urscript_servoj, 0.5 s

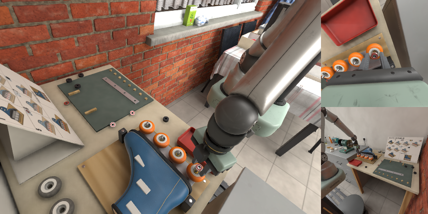R joints -30 30 -24 116 20 37 15, 486 83 100, 0 0 -100, 37 93 0, 30. Torso joints 525. Base. Camera 761 102 526, -59 -43 -69, -69 71 14
servoj([-0.5313, 0.5242, -0.4210, 2.0289, 0.3432, 0.6539, 0.2605])
rq_move(185)
set_torso([0.525])
set_base([0.000, 0.000, 0.0000])

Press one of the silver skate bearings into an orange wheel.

servoj([-0.5398, 0.5067, -0.4313, 2.0245, 0.3306, 0.6752, 0.2711])
rq_move(187)
